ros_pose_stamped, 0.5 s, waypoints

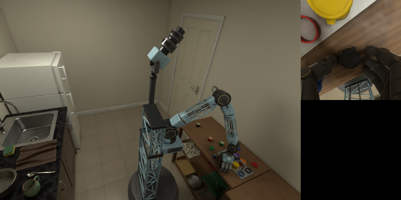R 581 -240 23, 0 0 -100, -50 -87 0, 68, tips 0 -47 176, 30 45 178, 0 44 178, -30 44 178. Base. Camera -406 -870 1261, 25 81 -53, 96 -25 7
pose: {position: {x: 0.5815, y: -0.2401, z: 0.0230}, orientation: {x: 0.966, y: -0.258, z: -0.001, w: 0.001}}
gripper: {position: 0.0677}
thumb: {thumb_x: 0.0000, thumb_y: -0.0465, thumb_z: 0.1755}
index: {index_x: 0.0303, index_y: 0.0445, index_z: 0.1776}
middle: {middle_x: 0.0000, middle_y: 0.0444, middle_z: 0.1776}
ring: {ring_x: -0.0303, ring_y: 0.0442, ring_z: 0.1776}
base: {forward: 0.0000, left: 0.0000, turn_left: 0.000}

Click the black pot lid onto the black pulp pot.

pose: {position: {x: 0.5816, y: -0.2400, z: 0.0208}, orientation: {x: 0.966, y: -0.258, z: -0.001, w: -0.001}}
gripper: {position: 0.0589}
thumb: {thumb_x: 0.0000, thumb_y: -0.0397, thumb_z: 0.1756}
index: {index_x: 0.0303, index_y: 0.0408, index_z: 0.1781}
middle: {middle_x: 0.0000, middle_y: 0.0402, middle_z: 0.1777}
ring: {ring_x: -0.0303, ring_y: 0.0402, ring_z: 0.1781}
